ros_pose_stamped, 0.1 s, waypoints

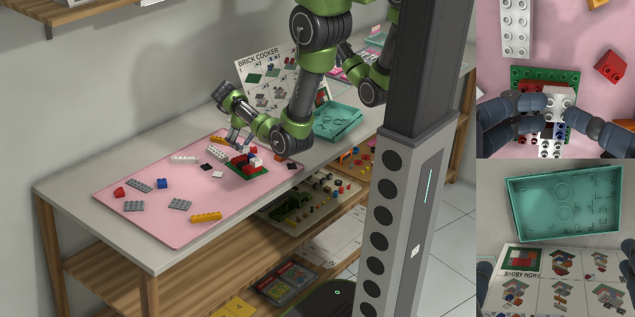R 464 -401 997, 0 0 -100, -9 100 0, 126, tips 0 -75 146, 12 74 147, -12 74 147. L 487 48 847, -1 -2 -100, -17 -98 2, 15, tips 0 16 129, 12 -16 131, -12 -16 131. Base. Camera -833 1528 2034, 57 -63 -53, -74 -68 1
right_pose: {position: {x: 0.4635, y: -0.4006, z: 0.9969}, orientation: {x: 0.044, y: -0.999, z: 0.001, w: 0.001}}
right_gripper: {position: 0.1261}
right_thumb: {thumb_x: 0.0000, thumb_y: -0.0749, thumb_z: 0.1456}
right_index: {index_x: 0.0115, index_y: 0.0737, index_z: 0.1467}
right_middle: {middle_x: -0.0115, middle_y: 0.0737, middle_z: 0.1467}
left_pose: {position: {x: 0.4865, y: 0.0480, z: 0.8470}, orientation: {x: 0.996, y: -0.087, z: -0.004, w: 0.009}}
left_gripper: {position: 0.0145}
left_thumb: {thumb_x: 0.0000, thumb_y: 0.0159, thumb_z: 0.1293}
left_index: {index_x: 0.0115, index_y: -0.0157, index_z: 0.1308}
left_middle: {middle_x: -0.0115, middle_y: -0.0157, middle_z: 0.1308}
base: {forward: 0.0000, left: 0.0000, turn_left: 0.000}

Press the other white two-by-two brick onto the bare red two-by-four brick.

right_pose: {position: {x: 0.4634, y: -0.4002, z: 0.9968}, orientation: {x: 0.041, y: -0.999, z: -0.002, w: -0.004}}
right_index: {index_x: 0.0115, index_y: 0.0736, index_z: 0.1467}
right_middle: {middle_x: -0.0115, middle_y: 0.0736, middle_z: 0.1467}
left_pose: {position: {x: 0.4870, y: 0.0474, z: 0.8439}, orientation: {x: 0.996, y: -0.087, z: -0.004, w: 0.012}}
left_gripper: {position: 0.0000}
left_thumb: {thumb_x: 0.0000, thumb_y: 0.0070, thumb_z: 0.1245}
left_index: {index_x: 0.0115, index_y: -0.0087, index_z: 0.1277}
left_middle: {middle_x: -0.0115, middle_y: -0.0087, middle_z: 0.1277}
base: {forward: -0.0007, left: 0.0005, turn_left: 0.000}
